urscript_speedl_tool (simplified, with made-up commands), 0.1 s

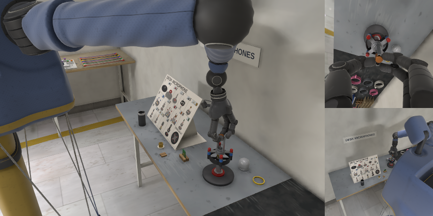R 237 593 885, 16 98 -7, 72 -7 69, 10, tips 0 -18 159, 15 16 161, -15 13 159. Base. Camera 797, -1 45 89, 100 3 0

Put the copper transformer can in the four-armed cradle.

speedl(in_tool([0.002, -0.004, 0.024, 0.00, 0.00, 0.00]), a=5)
rq_move(244)
set_thumb([0.000, 0.000, 0.000])
set_index([0.000, 0.000, 0.000])
set_middle([0.000, 0.000, 0.000])
set_base([0.000, 0.000, 0.00])
